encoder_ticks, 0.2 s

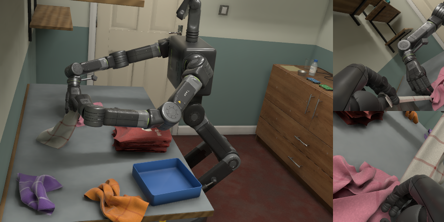R joints 73 5 -72 47 98 -66 -63, 563 56 14, 1 5 -100, -6 100 4, 9, tips 14 38 122, 21 61 125, 4 62 125, -12 57 121, -28 58 109. L joints 56 46 -25 52 126 -90 -80, 549 328 160, 15 -64 -75, -19 73 -66, 0, tips 10 -59 119, 25 -52 124, 5 -72 128, -12 -55 121, -28 -57 109. Torso joints 273. Base. Camera 600 1678 784, -27 -88 -40, -96 23 13
2879,2103,1234,2580,3165,1300,1334,9,14,38,122,21,61,125,4,62,125,-12,57,121,-28,58,109,2681,2570,1766,2637,3477,1020,1137,0,10,-59,119,25,-52,124,5,-72,128,-12,-55,121,-28,-57,109,273,0,0,2048

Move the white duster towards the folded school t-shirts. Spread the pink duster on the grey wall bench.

2867,2098,1224,2560,3155,1301,1323,0,16,45,120,21,55,123,4,60,125,-12,57,121,-28,58,109,2696,2577,1773,2616,3481,1007,1135,0,20,-84,103,20,-37,116,5,-53,121,-12,-55,122,-28,-57,109,273,0,0,2048
